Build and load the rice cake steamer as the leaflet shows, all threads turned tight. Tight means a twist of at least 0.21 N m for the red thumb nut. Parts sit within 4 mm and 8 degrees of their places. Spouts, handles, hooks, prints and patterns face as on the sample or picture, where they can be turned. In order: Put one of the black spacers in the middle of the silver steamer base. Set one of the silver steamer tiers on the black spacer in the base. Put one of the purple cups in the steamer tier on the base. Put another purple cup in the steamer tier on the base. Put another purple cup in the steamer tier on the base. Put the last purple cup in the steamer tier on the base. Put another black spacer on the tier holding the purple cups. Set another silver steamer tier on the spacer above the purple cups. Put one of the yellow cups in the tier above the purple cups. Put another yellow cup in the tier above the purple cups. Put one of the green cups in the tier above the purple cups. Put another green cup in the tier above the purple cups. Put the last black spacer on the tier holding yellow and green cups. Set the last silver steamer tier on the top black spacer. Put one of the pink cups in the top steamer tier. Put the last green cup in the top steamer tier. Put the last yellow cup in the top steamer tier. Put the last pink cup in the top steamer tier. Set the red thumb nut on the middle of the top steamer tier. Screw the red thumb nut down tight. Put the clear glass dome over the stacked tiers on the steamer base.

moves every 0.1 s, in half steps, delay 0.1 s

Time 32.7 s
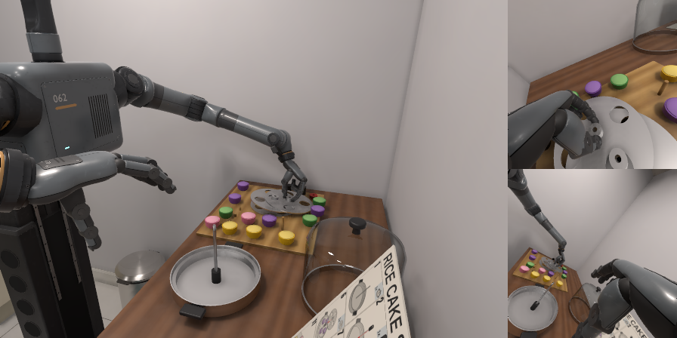C521 R455557350535587536560450562096t517487622i529606623m506607625r482607621e355577335 L537629508471593477408480533007t515470623i525436625m506456568r487460560e444554547

L497478500500500497500
L497474500500500494500t505483495m500500497
L497468500499500489500r500499499
L497464500499500483500
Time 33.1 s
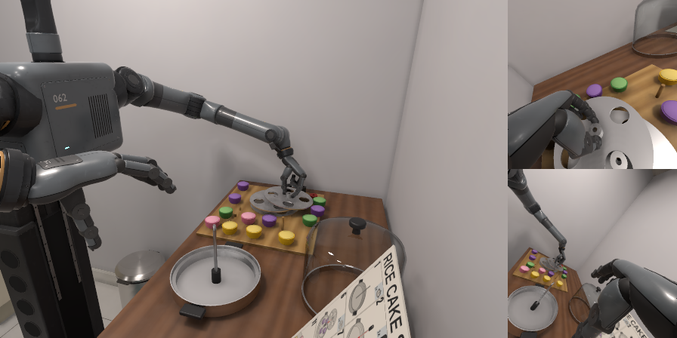C521 R455557350535587536560450562096t517487622i529606623m506607625r482607621e355577335 L536624509474594477407483532007t515470623i525437625m506456565r487459557e443552550

L494470500499500483500m500499499r500499499
L496476499498500485500
L498486499
L500494500500500497500
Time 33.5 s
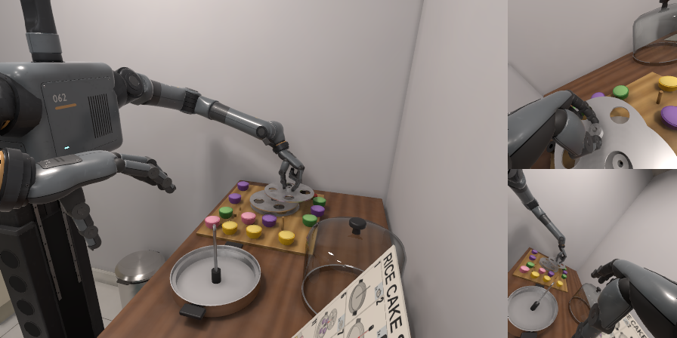C521 R455557350535587536560450563096t517487622i529606623m506607625r482607621e355577335 L536619509486596475406494532008t515470623i525437625m506455564r486458556e437548555

hold
hold
hold
L498474496500502500500
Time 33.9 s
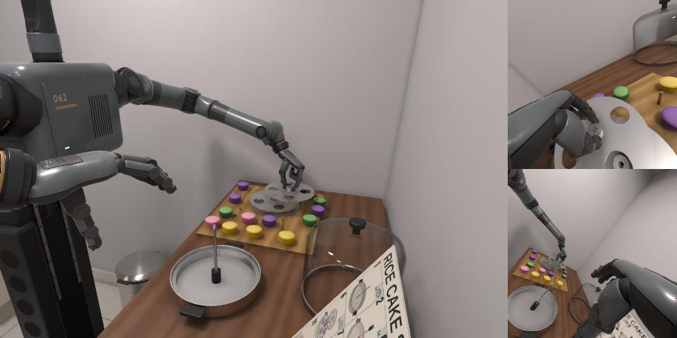C521 R455557350535587536560450562096t517487622i529606623m506607625r482607621e355577335 L536618509486596475406495532008t515470623i525437625m506455564r486458556e437548555

L495448488498504499500
L482434466498510499500
L468438440500516500500
L458452421500520500500
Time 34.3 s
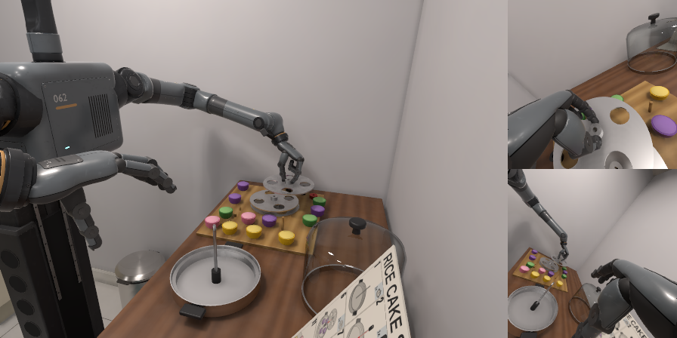C521 R455557350535587536560450563096t517487622i529606623m506607625r482607621e355577335 L532606501485596476408495539008t515470623i525437625m506455564r486458556e436542557

L452468410500522500500t506483495i498519493r500499500e506486500
L450480405500524503500e510494495
L453480405499526502500
L448482404499526502500
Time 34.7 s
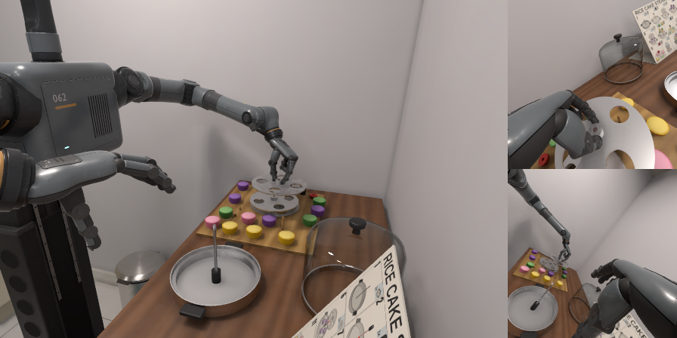C521 R455557350535587536560450562096t517487622i529606623m506607625r482607621e355577335 L521601481481596480417495555008t516470623i525437625m506455564r486457556e437541556

L448482404500524500500
L450480405500524500500
L450480405498526499500
L450480403499526502500
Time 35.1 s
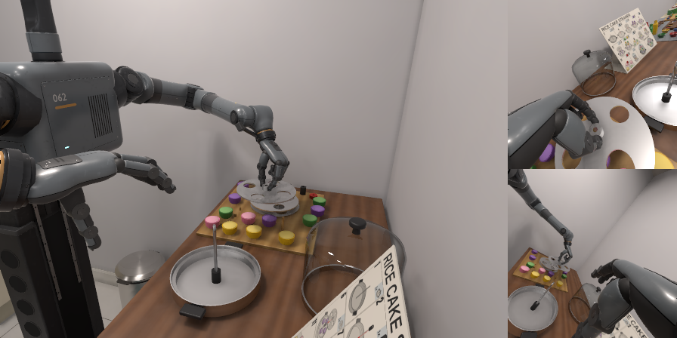C521 R455557350535587536560450562096t517487622i529606623m506607625r482607621e355577335 L510597461478596484429495570008t516470623i525437625m506455564r486457556e442545552

L451480404499524502500
L450482405500524500500
L449482407500524500500e538518456
L448480404499524502500e542514449
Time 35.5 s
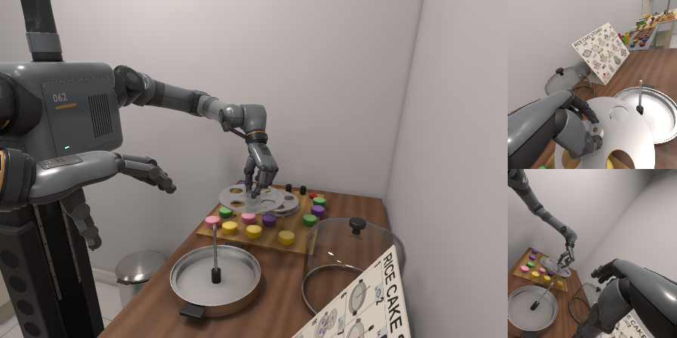C521 R455557350535587536560450562096t517487622i529606623m506607625r482607621e355577335 L498593440475596489443495582008t516470623i525437625m506455564r486457556e450550543

L448478404497524500500e542514443
L450480405498526499500
L450480405500526500500
L453482411499522502500
